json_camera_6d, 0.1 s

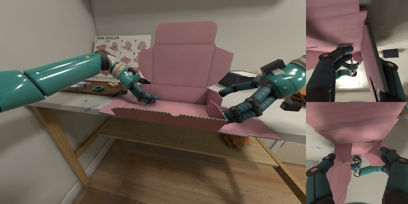R 197 5 291, -73 44 53, -34 44 -83, 111, tips 0 -63 146, 12 63 147, -12 69 146. L 8 -24 393, 83 56 5, 32 -55 77, 26, tips 0 26 146, 12 -17 145, -12 -19 146. Base. Head 12 28. Camera 988, 0 -88 -47
{"right": {"position": [0.197, 0.005, 0.291], "rotation": [0.598, 0.782, 0.175, -0.336, 0.443, -0.831], "gripper": 0.111, "thumb": [0.000, -0.063, 0.146], "index": [0.012, 0.063, 0.147], "middle": [-0.012, 0.069, 0.146]}, "left": {"position": [0.008, -0.024, 0.393], "rotation": [-0.457, 0.620, 0.638, 0.322, -0.553, 0.768], "gripper": 0.026, "thumb": [0.000, 0.026, 0.146], "index": [0.012, -0.017, 0.145], "middle": [-0.012, -0.019, 0.146]}, "base": [0.000, 0.000, 0.000], "head": [0.210, 0.487]}

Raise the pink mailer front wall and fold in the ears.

{"right": {"position": [0.171, 0.001, 0.295], "rotation": [0.608, 0.767, 0.202, -0.287, 0.450, -0.845], "gripper": 0.126, "thumb": [0.000, -0.069, 0.146], "index": [0.012, 0.067, 0.147], "middle": [-0.012, 0.080, 0.143]}, "left": {"position": [0.007, -0.015, 0.398], "rotation": [-0.467, 0.614, 0.636, 0.322, -0.552, 0.769], "gripper": 0.025, "thumb": [0.000, 0.024, 0.145], "index": [0.012, -0.019, 0.147], "middle": [-0.012, -0.018, 0.146]}, "base": [0.000, 0.000, 0.000], "head": [0.211, 0.486]}
